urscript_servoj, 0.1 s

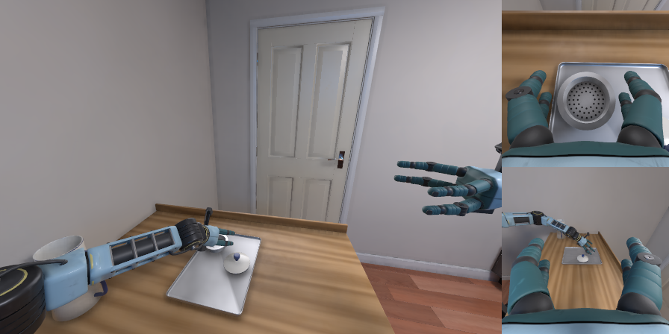R joints 55 47 8 77 -60 97 -136, 498 -325 361, 29 95 -7, 95 -28 11, 112, tips 19 -66 131, 19 66 131, -19 66 131, -19 -66 131. L joints 89 35 -99 77 -127 40 -38, 724 160 43, 77 -15 -63, -19 -98 0, 109, tips 19 62 131, 19 -63 131, -19 -62 131, -19 62 132. Torso joints 635. Base. Head 2 17. Camera 148 2 501, 96 4 -29, 4 -100 0
servoj([0.9675, 0.8181, 0.1373, 1.3518, -1.0517, 1.6916, -2.3784]) # right
rq_move(0) # right
set_thumb([0.019, -0.066, 0.131]) # right
set_index([0.019, 0.066, 0.131]) # right
set_middle([-0.019, 0.066, 0.131]) # right
set_ring([-0.019, -0.066, 0.131]) # right
servoj([1.5528, 0.6153, -1.7353, 1.3440, -2.2220, 0.6920, -0.6564]) # left
rq_move(6) # left
set_thumb([0.019, 0.062, 0.131]) # left
set_index([0.019, -0.063, 0.131]) # left
set_middle([-0.019, -0.062, 0.131]) # left
set_ring([-0.019, 0.062, 0.132]) # left
set_torso([0.635])
set_base([0.000, 0.000, 0.0000])
set_head([0.0377, 0.2919])

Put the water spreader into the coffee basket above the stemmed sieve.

rq_move(17) # left
set_thumb([0.019, 0.056, 0.131]) # left
set_index([0.019, -0.060, 0.131]) # left
set_middle([-0.019, -0.060, 0.131]) # left
set_ring([-0.019, 0.060, 0.131]) # left
set_base([0.000, 0.000, 0.0001])
